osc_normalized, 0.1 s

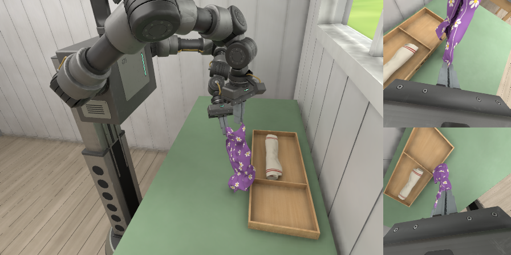R 551 -147 364, 0 0 -100, -58 -82 0, 2. L 486 23 200, 29 -64 -71, -90 -43 1, 2. Base. Camera 599 -807 746, -26 81 -53, 96 26 -7

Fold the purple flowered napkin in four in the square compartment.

[-0.007, -0.024, -0.064, -0.006, -0.012, 0.043, 0.91, -0.061, 0.038, 0.075, 0.147, 0.053, 0.000, 0.99, 0.000, 0.000, 0.000]
